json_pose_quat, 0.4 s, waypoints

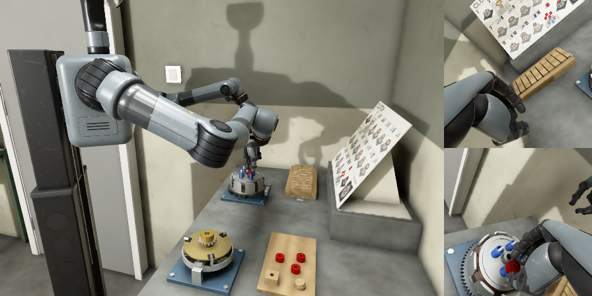R 534 17 125, 1 -1 -100, 2 100 -1, 21, tips 16 28 123, 25 66 125, 6 66 125, -13 40 66. L 625 254 205, 0 1 -100, -86 51 0, 13, tips 17 -32 124, 25 -62 124, 6 -61 124, -13 -40 66. Base. Camera 194 -963 524, 22 93 -30, 97 -23 -1
{"right": {"position": [0.534, 0.017, 0.125], "rotation": [0.006, 0.008, 1.000, -0.004], "gripper": 0.021, "thumb": [0.016, 0.028, 0.123], "index": [0.025, 0.066, 0.125], "middle": [0.006, 0.066, 0.125], "ring": [-0.013, 0.040, 0.066]}, "left": {"position": [0.625, 0.254, 0.205], "rotation": [0.003, -0.495, 0.869, 0.004], "gripper": 0.013, "thumb": [0.017, -0.032, 0.124], "index": [0.025, -0.062, 0.124], "middle": [0.006, -0.061, 0.124], "ring": [-0.013, -0.040, 0.066]}, "base": [0.000, 0.000, 0.000]}

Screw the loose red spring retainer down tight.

{"right": {"position": [0.535, 0.020, 0.121], "rotation": [0.001, -0.345, 0.939, 0.000], "gripper": 0.013, "thumb": [0.017, 0.032, 0.123], "index": [0.025, 0.062, 0.125], "middle": [0.006, 0.061, 0.125]}, "left": {"position": [0.625, 0.255, 0.204], "gripper": 0.014}}
